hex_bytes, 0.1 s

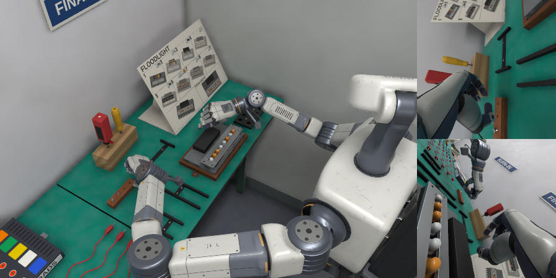R -15 966 995, -68 73 8, -64 -53 -55, 15, tips 15 26 124, 15 68 125, 6 44 74, -10 40 66, -21 39 59. L -257 1004 778, -51 86 8, 8 14 -99, 7, tips 18 -31 106, 18 -63 108, 7 -43 74, -10 -40 66, -21 -39 59. Base. Camera 1068, 0 72 69, 100 0 0

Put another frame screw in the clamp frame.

800800800800800800D998008008008008008008008008008008008008008008007548758837E57F87D2EE2800800800800800800800800800800800800800800800800800800
